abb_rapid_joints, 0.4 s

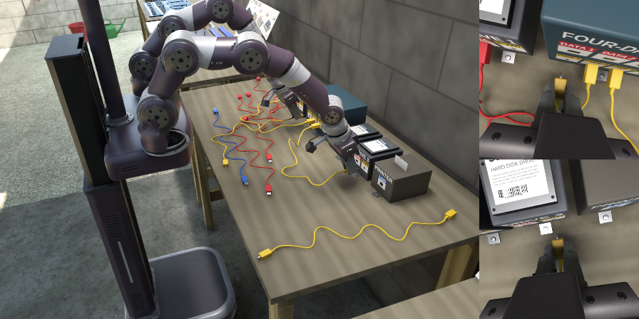R joints 13 30 52 54 12 24 -23, 586 -294 55, 36 0 -93, -1 -100 0, 16. L joints -13 45 13 91 -54 8 67, 580 93 55, 43 2 -90, 2 -100 -1, 16. Torso joints 737. Base. Camera 29 -1123 732, 21 81 -55, 96 -29 -6
T_ROB_R: MoveAbsJ [13.3,30.0,52.1,54.0,12.0,23.6,-23.1], vmax, fine, tool0;
T_ROB_R: g_MoveTo 15.9;
T_ROB_L: MoveAbsJ [-13.3,45.4,13.3,91.4,-53.8,8.3,66.6], vmax, fine, tool0;
T_ROB_L: g_MoveTo 16.0;
Set_torso [737.2];
Set_base [0.0,0.0,0.0];

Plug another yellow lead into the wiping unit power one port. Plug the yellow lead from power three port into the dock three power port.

T_ROB_R: MoveAbsJ [13.3,31.0,51.9,52.9,13.4,23.8,-25.0], vmax, fine, tool0;
T_ROB_R: g_MoveTo 0.0;
T_ROB_L: MoveAbsJ [-13.3,47.9,11.1,90.6,-52.2,8.0,63.9], vmax, fine, tool0;
T_ROB_L: g_MoveTo 0.0;
